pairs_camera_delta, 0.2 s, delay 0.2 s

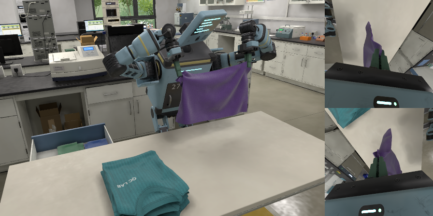R 82 -167 1255, 25 96 8, -17 -4 98, 4. L 468 -233 1400, 1 100 1, 42 0 -91, 3. Base. Camera 1516, -3 -93 -37

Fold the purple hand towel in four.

R: position x=+17 y=+31 z=-37 rotation rx=-1.6 ry=-1.6 rz=+0.5 grip=-1 | L: position x=+21 y=+30 z=-39 rotation rx=+0.2 ry=+1.1 rz=-1.8 grip=-1 | base forward=+0 left=+0 turn_left=+0.0
